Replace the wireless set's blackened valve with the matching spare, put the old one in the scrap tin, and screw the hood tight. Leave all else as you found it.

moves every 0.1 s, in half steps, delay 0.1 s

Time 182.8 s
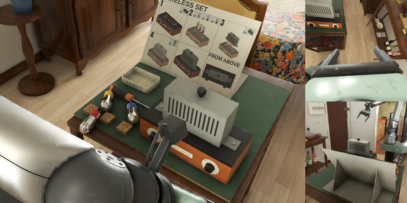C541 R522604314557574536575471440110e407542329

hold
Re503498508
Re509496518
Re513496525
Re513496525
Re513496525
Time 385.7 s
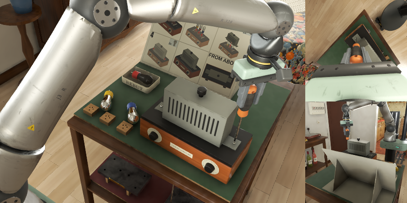C541 R566631403500600500415500447032e482556375

R499512498500438500500
R500516500500480500500
hold
R500506500501500502500
hold
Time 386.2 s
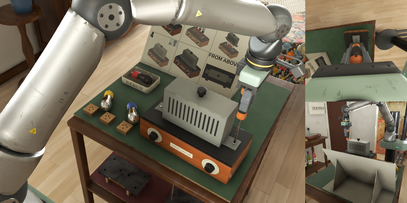C541 R566633403500600500442500419032e483556373

hold
R498506501500548500500
R500506500500596500500
R500506500500612500500e491512530
R500506500500616500500
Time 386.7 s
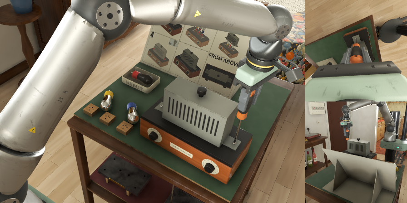C541 R566633403500600500417500444032e482556375

R498506501498616501500
R498506501500614500500
R498506501500614500500
R498506501500614500500e492514531
R498506501498616501500
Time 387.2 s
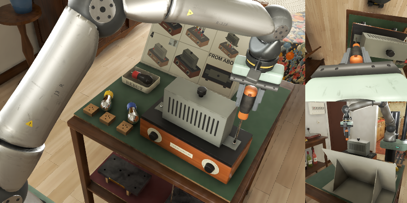C541 R566633403500600500417500556032e479559383

R498506501498616501500
R498506501500614500500
R498506501500614500500
R499506503498614501500e495524534
R499506503499614503500
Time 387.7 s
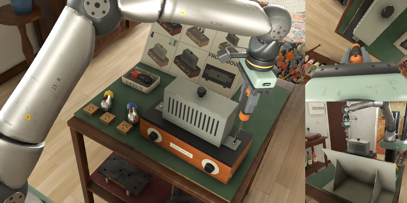C541 R565633403500600500511500599032e477563391

R499506503500616500500
R498506501500616500500e493524530
R499506503500614500500
R499506503498614501500
R499506503498614501500
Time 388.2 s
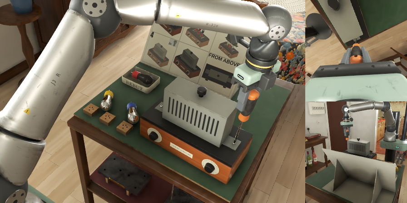C541 R565633403500600500593500537032e475569398

R501506502500614500500e498530527
R501506502500614500500
R499506503498608501500
R499496503500568500500
R498486501500516500500
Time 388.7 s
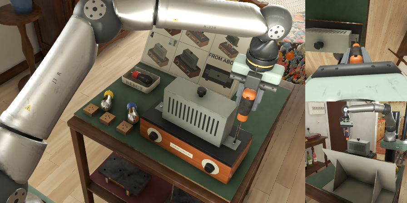C541 R566633403500600500581500441032e475575402

R498486501500456500500e500490493
R500494500500410500500e501484487
R500498500500392500500
R499498498500388500500
R499498498501388502500
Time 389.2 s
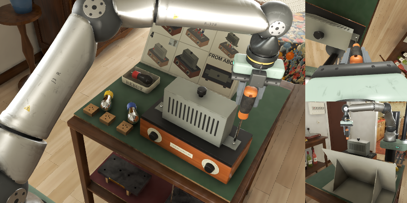C541 R565631403500600500600500501032e475570398

R500500500501388502500e503480479
R502498499502388499500
R498500501500388500500
R499498498500388500500
R501500497500388500500e504484476
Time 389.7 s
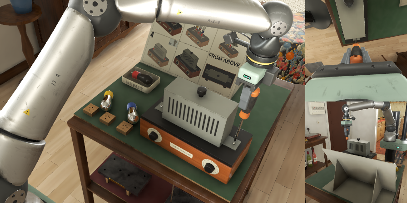C541 R565631403500600500546500589032e476563391

R501500497500388500500
R500500500500388500500
R502498499500390500500
R500498500500388500500e508488479
R501500502501388502500
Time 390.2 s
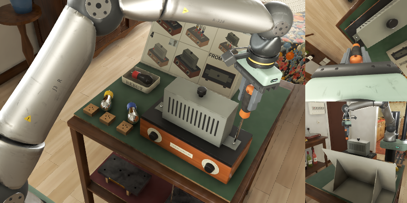C541 R566631403500600500443500582032e478559384

R500500500500388500500
R502500499502388499500
R500498500502388499500e508490479
R501500502500388500500
R501500502500388500500
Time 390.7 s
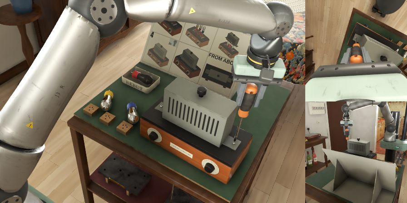C541 R566631403500600500401500488032e481557378

R500502500500388500500
R500506500500396500500
R500512500500436500500
R500514500
R500510500502496499500
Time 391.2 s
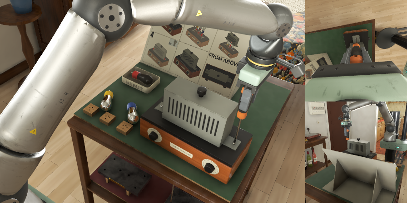C541 R566633403500600500440500420032e483556373

hold
R500506500501502502500
hold
hold
R498506501500544500500e495506518
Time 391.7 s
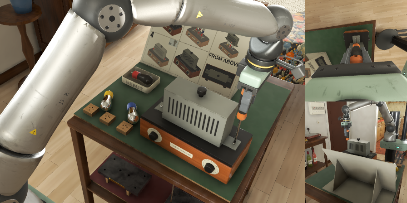C541 R566633403500600500442500419032e483556373

R500506500500590500500
R498506501498604501500
R500506500498606501500
R500506500500606500500
R498506501500606500500e491510530
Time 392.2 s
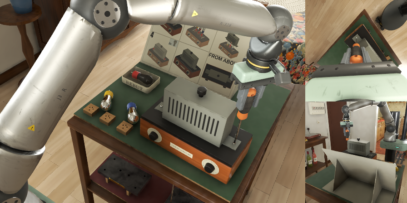C541 R566633403500600500401500488032e480557379

R498506501500606500500
R498506501498606501500
R498506501500606500500
R498506501500606500500
R498506501498606501500e493518530
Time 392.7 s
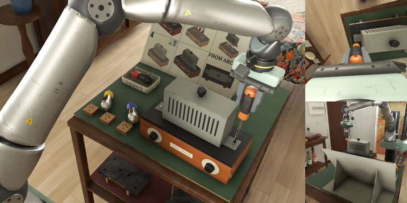C541 R566633403500600500429500570032e478559384

R499506503499608503500
R498506501498606501500
R498506501500606500500
R498506501500606500500e493522530
R499506503498606501500
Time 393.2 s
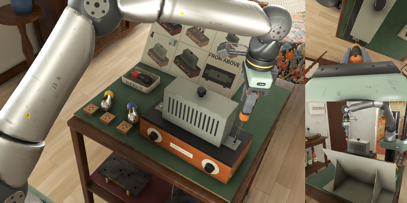C541 R565633403500600501530499595032e476565392

R499506503498608501500
R498506501500608500500
R498506501500608500500
R499506503498602501500e498528527
R501506502498566501500
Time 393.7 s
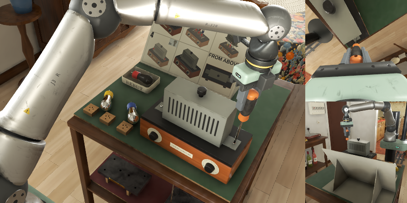C541 R565633403500600500596500528032e475570398

R500506500500528500500
hold
hold
R501506502498538501500
R501506502498566501500
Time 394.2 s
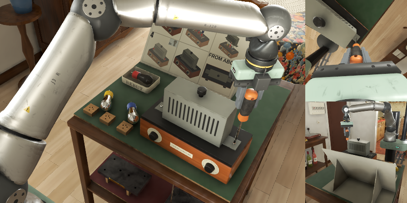C541 R565633403500600500599500511032e475571399

R500506500500550500500
R498506501500522500500
hold
hold
R500494500500500500505
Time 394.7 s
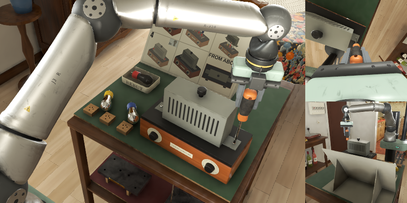C541 R566633403500600500598500482032e475572400

R496478498500490500500
R478460488498474497500e472474497
R454456477493458493500
R428474472486436490500
R409492473482418487500
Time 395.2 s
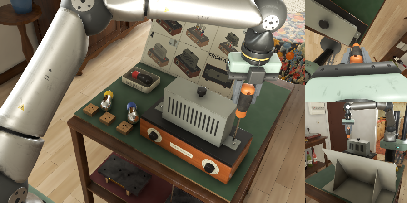C541 R559626400505600497600496508032e462563399

R401502497478412488500
R401504527475414490500e380458484
R406504550472420494500
R410504560472426497500
R413506560470428498500
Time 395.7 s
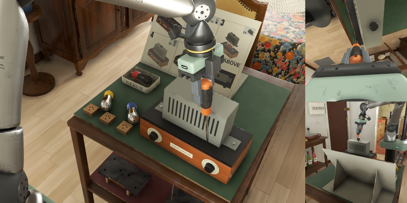C541 R532627405521597485563498578032e431551394

R412508563468428499500
R412508563467430500500
R415510564466432503500
R415510564464432504500e444510498
R418510564460432504500
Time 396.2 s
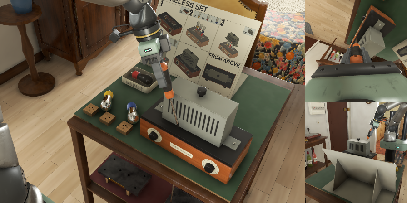C541 R511629421534591476506523597032e416550390

R425512572457430506500
R435516577453430508500
R450518577453436508500
R463518580456442509500
R479520582455444512500
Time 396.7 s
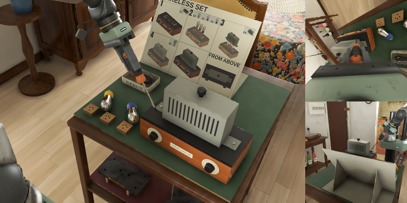C541 R490633443549580465443560557032e407559398

R487522584454446513500
R492522588451448512500e519566564
R495524589449448513500e522574564
R497528585448450514500
R499532577446452516500
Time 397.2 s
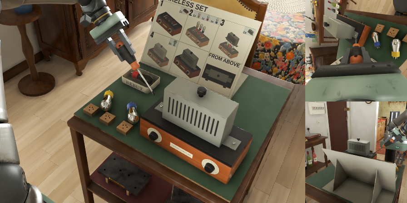C541 R487639467560568458422562490032e413578416

R498544563445454518500
R500558548445454518500
R499574529442456518500
R500586514442460518500
R500588504449466516500
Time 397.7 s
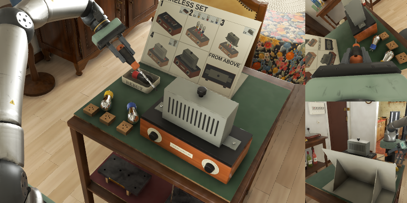C541 R486655480569554452431526432032e420600427

R502580499458474515500
R502566499475484509500
R503554498490494504500
R500540500
R495530503
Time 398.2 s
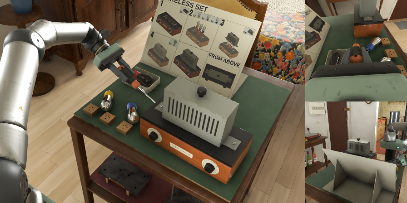C541 R487674480572547450443500418032e422613429

R492530505
R490534506501500502505
R492536505
R492534505
R492536505500500500500
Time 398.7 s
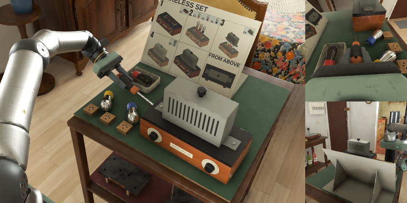C541 R485683482572547450443500418032e423621430

R493534504
R497528502
R498520501
R500512500
hold
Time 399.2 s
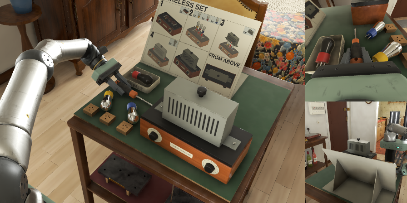C541 R483690483573547449443500418032e425627431

hold
hold
R501500502501500502511
hold
hold
hold
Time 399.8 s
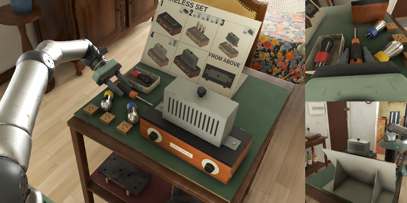C541 R483691483572547450443500418043e425627431

hold
hold
R500474500
R500444500
R497416499505500504500e476424492
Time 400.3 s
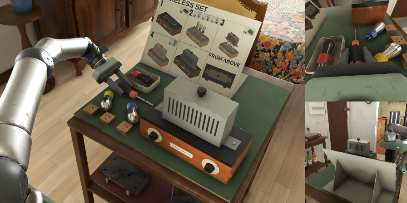C541 R483686483572547450443500418043e424625431

R496404498513500509540
R490404492532502517540
R482416487550502530540
R476430485559504536538
R475444487561506540500
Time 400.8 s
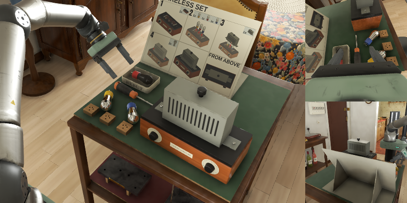C541 R480661480559576471440516422110e418582419

R476450489560508542500
R474448488561508544500
R472446489558508543500
R475446490554508544500
R480454491545508538500
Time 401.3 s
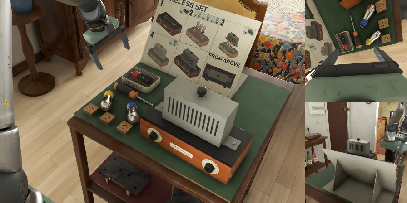C541 R473648478525596514426528438110e427554397

R486464492533506529500
R492480498518502517500
hold
hold
hold
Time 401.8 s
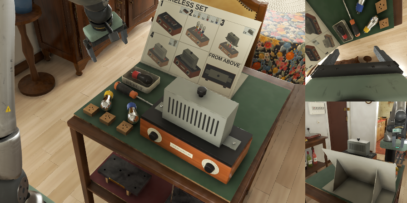C541 R471641477509594533420527447110e436544383

hold
hold
hold
hold
hold
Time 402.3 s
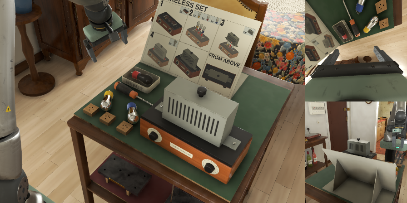C541 R471641476509594533420526447110e436544383

hold
hold
hold
hold
hold
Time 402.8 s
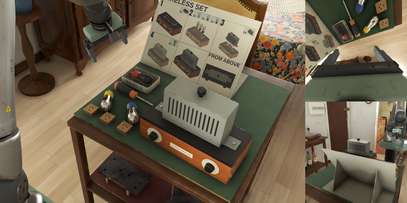C541 R471641476509594533420526447110e436544383

done
